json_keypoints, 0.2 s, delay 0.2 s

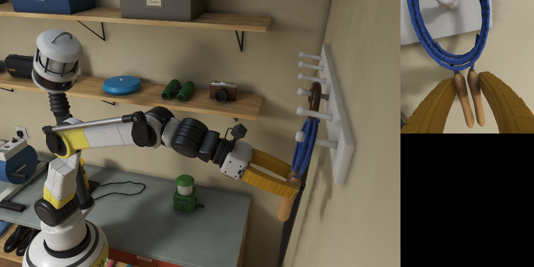R 846 -111 795, 95 0 -31, 1 -100 0, 40. Camera 791 -698 1245, -24 83 -50, 96 28 0
{"arm": {"points": [732.2, -111.5, 831.8, 846.2, -81.2, 794.8, 846.5, -140.9, 794.9]}}

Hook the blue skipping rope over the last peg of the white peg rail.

{"arm": {"points": [753.6, -110.9, 818.6, 867.8, -84.7, 782.1, 868.1, -136.2, 782.3]}}
